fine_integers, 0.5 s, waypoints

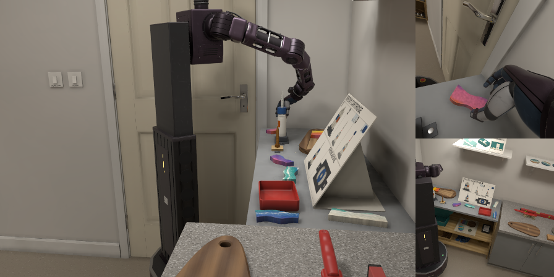R 451 -43 935, -29 0 -96, -4 100 2, 33, tips 12 8 105, 13 71 105, 5 37 62, -9 34 55, -18 33 49. Base. Camera -701 -1571 1330, 42 87 -26, 90 -44 -3
45146,-4322,93529,665,-28437,-165,3295,1226,818,10467,1293,7067,10550,530,3678,6190,-855,3401,5530,-1816,3325,4948,0,0,0

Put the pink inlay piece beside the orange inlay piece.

44651,-2651,92764,1851,-28395,261,3272,1241,840,10468,1297,7071,10548,531,3679,6200,-865,3403,5474,-1787,3327,4932,-1,4,1
